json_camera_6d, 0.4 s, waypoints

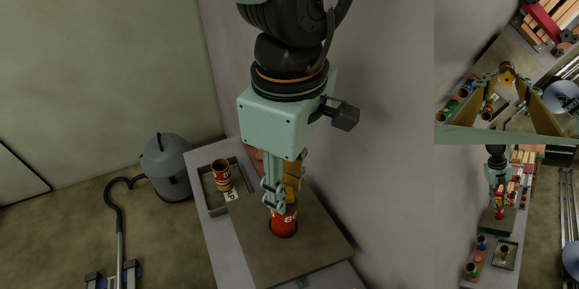R 128 88 475, 17 70 70, -61 63 -48, 49. Base. Camera 659, -17 -69 -70
{"arm": {"position": [0.128, 0.088, 0.475], "rotation": [0.771, 0.346, -0.535, -0.614, 0.628, -0.479], "gripper": 0.049}, "base": [0.000, 0.000, 0.000]}

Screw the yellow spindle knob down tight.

{"arm": {"position": [0.128, 0.088, 0.475], "rotation": [0.766, 0.349, -0.539, -0.619, 0.627, -0.473], "gripper": 0.032}, "base": [0.000, 0.000, 0.000]}
